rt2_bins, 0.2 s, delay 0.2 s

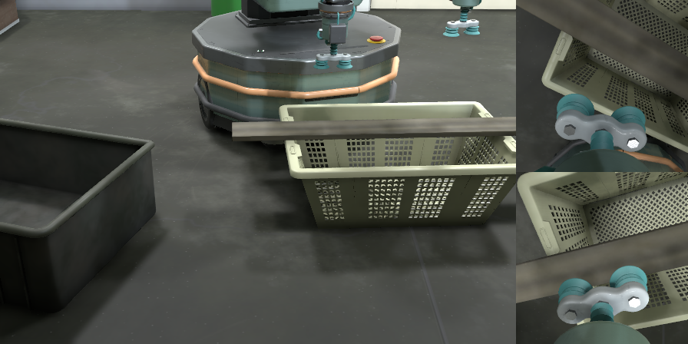R 456 -82 297, 0 0 -100, 24 97 0, 40. L 498 183 355, 0 0 -100, 0 -100 0, 40. Camera 1682 -605 722, -86 25 -45, 28 96 0

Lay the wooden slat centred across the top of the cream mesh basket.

1 128 128 128 128 128 128 0 128 128 128 128 128 128 0
